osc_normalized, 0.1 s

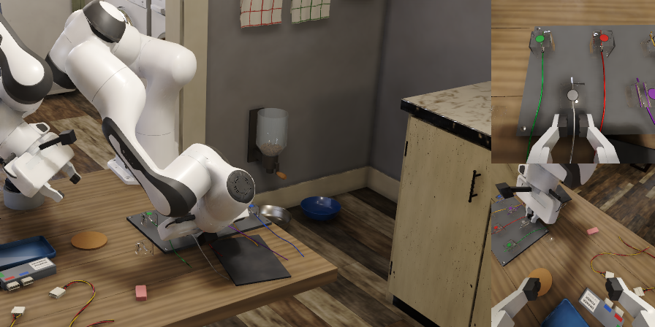R 345 -66 1072, 61 47 -64, 62 -79 1, 80. L 430 207 916, -71 10 -70, 14 99 0, 13. Camera 1770 -832 1823, -68 61 -40, 65 76 4

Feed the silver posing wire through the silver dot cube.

[0.000, 0.000, 0.000, 0.000, 0.000, 0.000, -1.00, 0.009, 0.001, 0.025, 0.000, 0.000, 0.000, 0.68]
